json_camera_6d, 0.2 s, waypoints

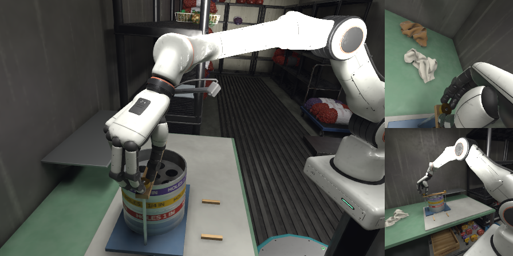R -109 115 523, -6 91 42, -57 31 -76, 19, tips 21 45 177, 33 85 178, 8 84 178, -14 61 79, -31 59 72. Base. Camera 571, 6 -90 -43
{"arm": {"position": [-0.109, 0.115, 0.523], "rotation": [0.820, 0.283, -0.497, -0.569, 0.314, -0.760], "gripper": 0.019, "thumb": [0.021, 0.045, 0.177], "index": [0.033, 0.085, 0.178], "middle": [0.008, 0.084, 0.178], "ring": [-0.014, 0.061, 0.079], "little": [-0.031, 0.059, 0.072]}, "base": [0.000, 0.000, 0.000]}

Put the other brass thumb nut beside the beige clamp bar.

{"arm": {"position": [-0.110, 0.117, 0.524], "rotation": [0.821, 0.283, -0.496, -0.568, 0.314, -0.760], "gripper": 0.026, "thumb": [0.021, 0.041, 0.177], "index": [0.034, 0.089, 0.178], "middle": [0.008, 0.087, 0.178], "ring": [-0.014, 0.061, 0.079], "little": [-0.030, 0.059, 0.073]}, "base": [0.000, 0.000, 0.000]}
